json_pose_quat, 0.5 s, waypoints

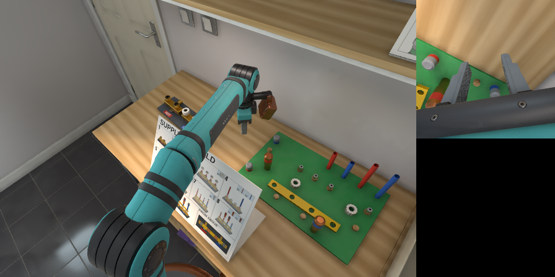R 700 265 118, 0 1 -100, 65 76 0, 44. Base. Camera 269 -177 833, 32 54 -78, 76 -64 -13
{"arm": {"position": [0.700, 0.265, 0.118], "rotation": [0.003, -0.346, -0.938, -0.003], "gripper": 0.044}, "base": [0.000, 0.000, 0.000]}

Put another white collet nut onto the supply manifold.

{"arm": {"position": [0.759, 0.079, 0.123], "rotation": [-0.001, -0.185, -0.983, -0.001]}}
